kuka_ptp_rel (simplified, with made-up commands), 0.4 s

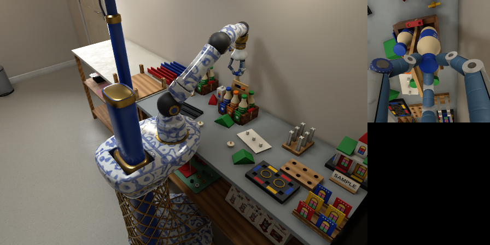R joints 13 45 44 67 -30 79 67, 611 97 248, 0 0 -100, 77 -64 0, 22, tips 0 -19 146, 16 10 146, -16 9 146. Torso joints 593. Base. Camera -468 -823 947, 47 64 -60, 79 -61 -4

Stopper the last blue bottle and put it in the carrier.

PTP_REL {A1 0.52, A2 -0.61, A3 -0.05, A4 2.31, A5 0.19, A6 -1.56, A7 0.53}
GRIP(6.6)
